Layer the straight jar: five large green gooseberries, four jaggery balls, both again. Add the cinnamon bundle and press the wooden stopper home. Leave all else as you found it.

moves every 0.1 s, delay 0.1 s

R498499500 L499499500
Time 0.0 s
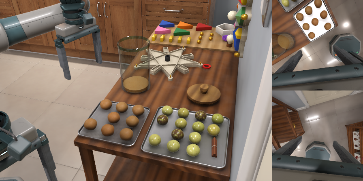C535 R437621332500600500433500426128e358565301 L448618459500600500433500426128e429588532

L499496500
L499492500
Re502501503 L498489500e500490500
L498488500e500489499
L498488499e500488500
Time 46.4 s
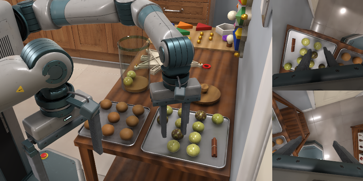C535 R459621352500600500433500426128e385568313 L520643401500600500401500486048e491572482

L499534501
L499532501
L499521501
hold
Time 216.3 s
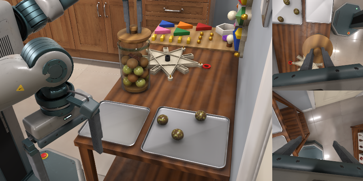C535 R459621353500600500433500426128e385568313 L492599493500600500401500514031e473552573

L498510500
L498511500
L499511500
L499508500
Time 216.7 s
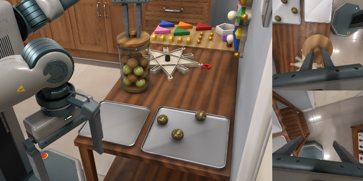C535 R459621353500600500433500426128e385568313 L491603493500600500401500514031e473554574

hold
hold
L499504500e500499500
L499508500
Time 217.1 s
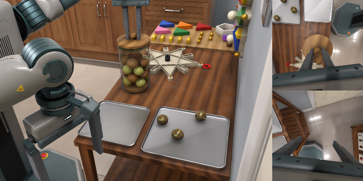C535 R459621353500600500433500426128e385568313 L491605493500600500401500514031e473555574

L499512500
L499515500
L499518500
L499520500
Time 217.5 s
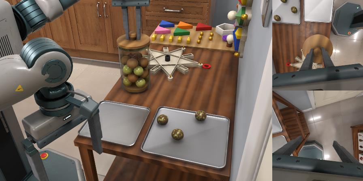C535 R459621353500600500433500426128e386568313 L491605493501600500401501513031e473554575

hold
L499519500
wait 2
L499512500
L499506500
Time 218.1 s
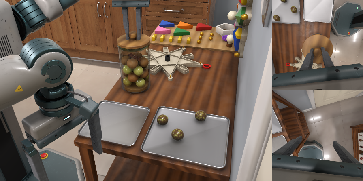C535 R459621353500600500433500426128e386568313 L491606493500600500401500513031e474555574

L499501500
L499498500
L498497500
hold
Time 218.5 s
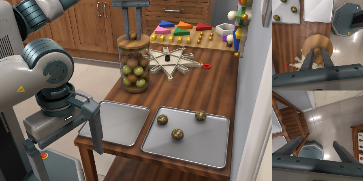C535 R459621353500600500433500426128e386568313 L491606493500600500401500513031e473555574

hold
hold
L499497499500500500515
hold
hold
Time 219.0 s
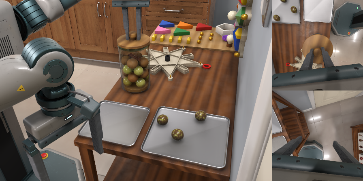C535 R459621353500600500433500426128e385568313 L491605493500600500401500513044e473554574

L498499500
L499491500500500500514
L499476500
L494459501e496480494
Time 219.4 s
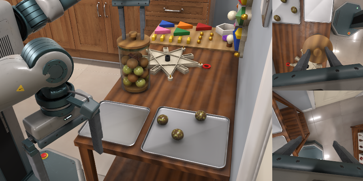C535 R459621353500600500433500426128e385568313 L491604493500600500401500513060e473553574

L485447503
L472446505
L457454508
L449466510
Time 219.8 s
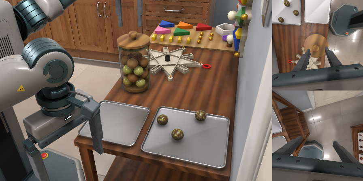C535 R459621353500600500433500426128e385568313 L486588494500600500401500513060e470546574

L450476511
L461485508e489490507
L476492505
hold
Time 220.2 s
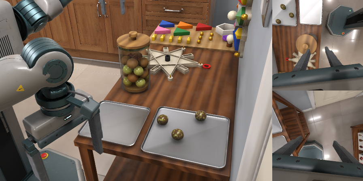C535 R459621353500600500433500426128e385568313 L472580497501600500401501513060e466543577

hold
hold
hold
hold
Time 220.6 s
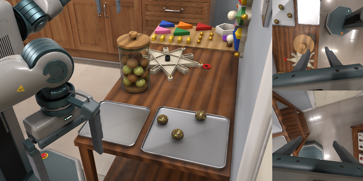C535 R459621353500600500433500426128e386568313 L471580497500600500401500513060e466542577

hold
hold
hold
hold
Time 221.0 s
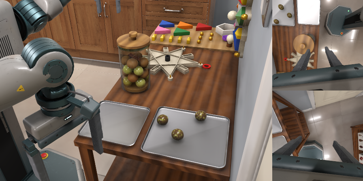C535 R459621353500600500433500426128e385568313 L471580497500600500401500513060e466542577

hold
hold
hold
hold
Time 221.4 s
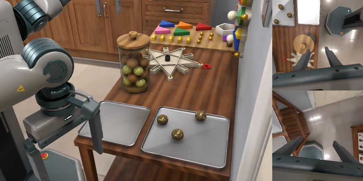C535 R459621353500600500433500426128e385568313 L471580497500600500401500513060e466542577

done
